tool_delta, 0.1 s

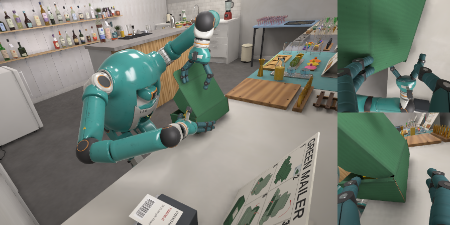R 71 447 747, 46 28 84, 85 12 -51, 126, tips 0 -76 145, 12 74 146, -12 74 147. L 80 297 801, -19 98 3, 77 17 -61, 80, tips 0 50 145, 12 -48 147, -12 -47 147. Base. Camera 1326, -5 47 88, 99 11 0

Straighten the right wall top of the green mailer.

R504497510480503506500t500500500i500500500m500500499 L501495505500500500501t500500500i500499500m500500500 B500500500
